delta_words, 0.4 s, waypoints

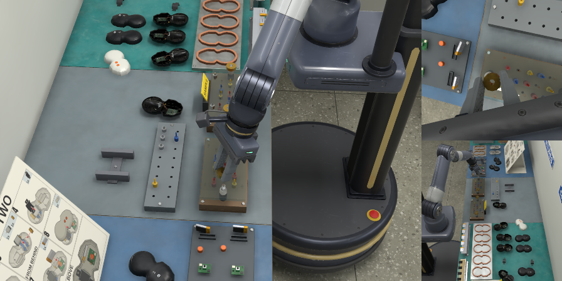R 31 991 812, -26 96 -14, -43 1 90, 27. Base. Camera 1902, 0 74 67, 100 0 0

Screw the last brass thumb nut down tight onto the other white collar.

R right 9 down 13 near 13 ccw 1 close 27 B500500500
